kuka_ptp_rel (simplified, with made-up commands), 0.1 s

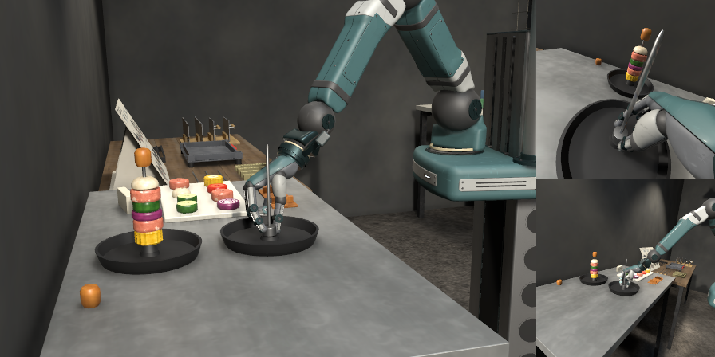R joints -36 31 112 -7 38, 527 374 880, -5 42 -91, 99 11 0, 4, tips 3 32 125, 27 59 126, 7 44 70. Torso joints 569. Base. Camera 536 1433 1200, -1 -98 -21, -100 2 -3

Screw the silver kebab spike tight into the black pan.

GRIP(0.0)
SET_thumb({thumb_x 1.0, thumb_y 0.1, thumb_z -0.5})
SET_index({index_x -2.4, index_y 0.6, index_z -0.3})
